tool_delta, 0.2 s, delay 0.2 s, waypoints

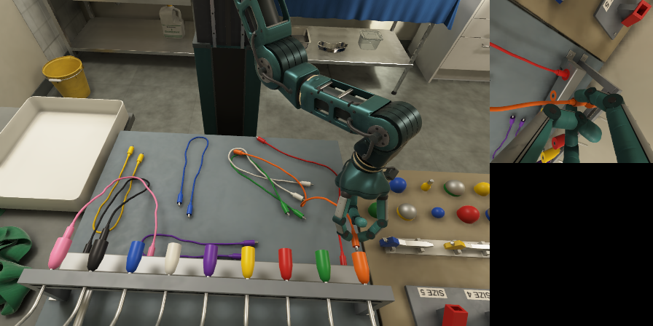R 238 533 234, -2 80 -59, -3 -59 -80, 22, tips 0 30 106, 12 7 150, -12 7 150. Base. Camera 1526, 2 79 61, 100 -3 0

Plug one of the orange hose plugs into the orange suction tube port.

R500506504500501499485t500500501i479488486m521488485 B500500500
